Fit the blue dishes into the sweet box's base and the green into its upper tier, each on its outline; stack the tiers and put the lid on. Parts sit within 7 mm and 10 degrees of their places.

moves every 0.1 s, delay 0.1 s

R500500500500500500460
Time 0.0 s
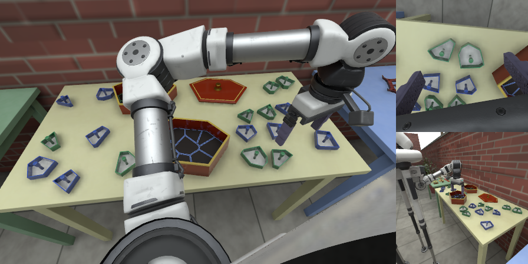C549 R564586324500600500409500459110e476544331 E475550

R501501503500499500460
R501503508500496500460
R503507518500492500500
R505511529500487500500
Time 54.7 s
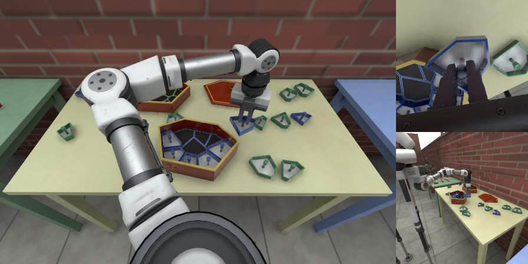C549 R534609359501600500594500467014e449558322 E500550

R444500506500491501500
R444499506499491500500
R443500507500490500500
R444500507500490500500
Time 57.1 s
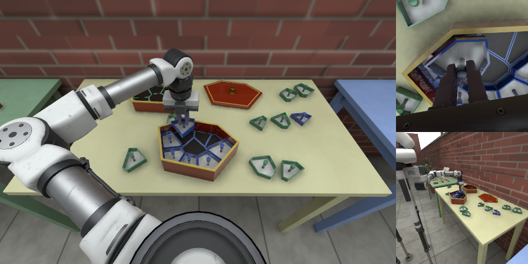C549 R487620364500600500600500494014e425565299 E500550

R500518501
R500517501
R499515501
R498513500
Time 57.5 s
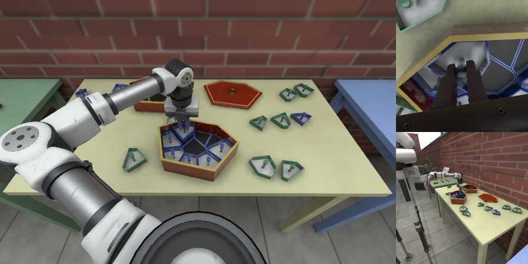C549 R487626364500600500600500494014e425567299 E500550

R497511500
R498508500
R500505500
hold
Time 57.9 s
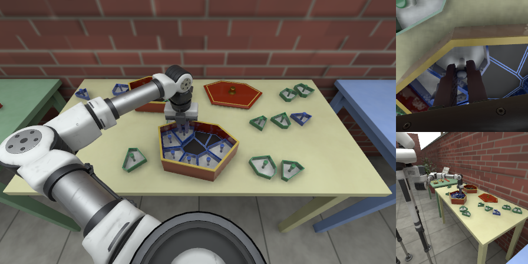C549 R486630364500600500600500494014e424570299 E500550

hold
hold
R500500500500500500514
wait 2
R500498500
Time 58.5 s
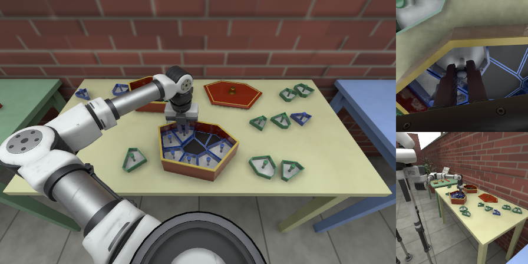C549 R486631364500600500600500494022e424570299 E500550

R500488500
R498477500
R493471503500499500500
R485473506
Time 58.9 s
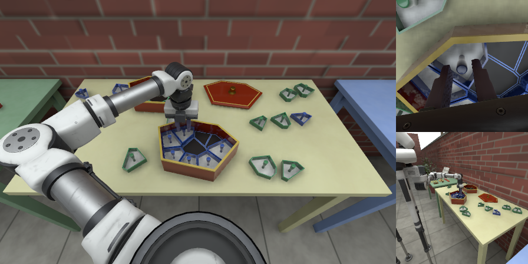C549 R486625364500600500600500494028e424566298 E500550

R472483512500498500500
R460493516500497500500
R450499520500495500500
R446500522500495500500
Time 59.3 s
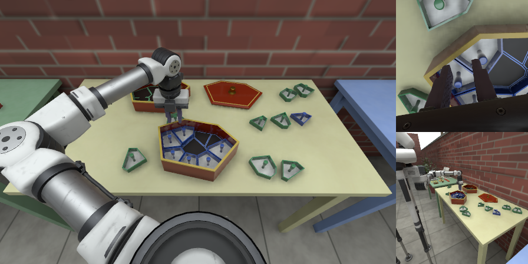C549 R473618370500600500600500498028e422564295 E500550

R445501522500495500500e497506496
R445501522500496501500
R445501522500496501500
R445500523500495501500
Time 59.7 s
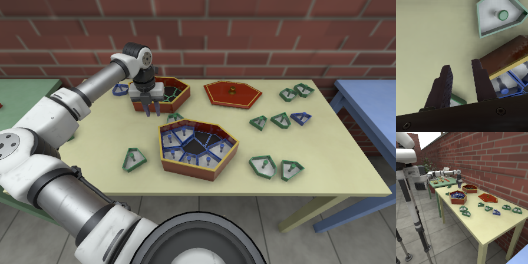C549 R451619378500600500600500504028e422566294 E500550

R445500522500495500500
R446502522501495500500
R449509521501496501500
R453517520500496501500
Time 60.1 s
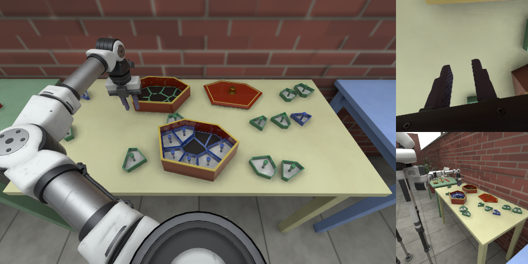C549 R429619387501600500599499511028e424567299 E500550

R465523515
R477523510501498501500
R490515505501499501500
hold
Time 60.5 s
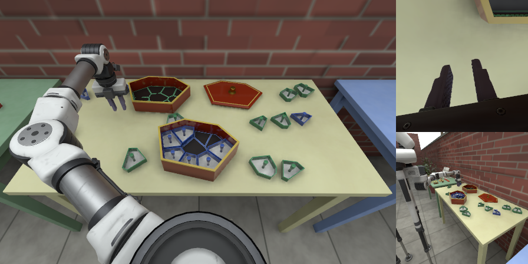C549 R417626392500600499599500514028e427570303 E500550

hold
hold
hold
B501501500
B503505500
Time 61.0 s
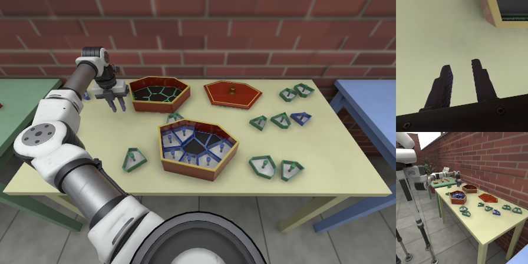C549 R416628393500600500599500515028e427571303 E500550

B507511500
R499501501 B512518500
B516524500
B519530500
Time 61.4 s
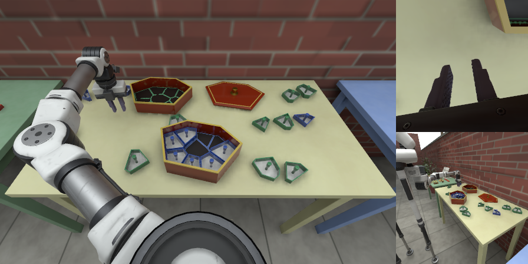C549 R416628393500600500599500515028e426571305 E500550

B522534499
B525538499
B527541499
B528544500
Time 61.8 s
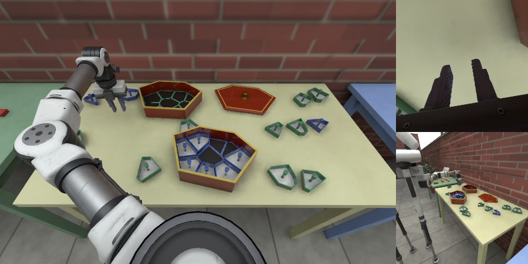C549 R416628393500600500599500515028e425571305 E500550

B529545500
B530545500
B530545499
B528543499
